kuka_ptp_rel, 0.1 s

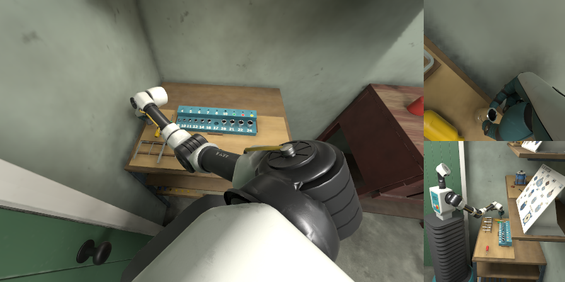R joints 44 -2 56 15 -63 -49, 670 -184 49, 17 -19 -97, 74 67 0, 10, tips 15 28 124, 16 63 125, 6 43 72, -10 40 64, -21 40 57. Torso joints 447. Base. Head -43 55. Camera 46 -52 658, 42 -38 -82, -68 -74 0

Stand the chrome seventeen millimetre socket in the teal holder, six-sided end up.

PTP_REL {A1 -0.84, A2 0.10, A3 3.11, A4 -0.73, A5 -1.92, A6 1.23}
GRIP(0.0)
SET_thumb({thumb_x 0.0, thumb_y 1.0, thumb_z -0.2})
SET_middle({middle_x 0.0, middle_y 0.1, middle_z -1.1})
SET_ring({ring_x 0.1, ring_y 0.0, ring_z -1.1})
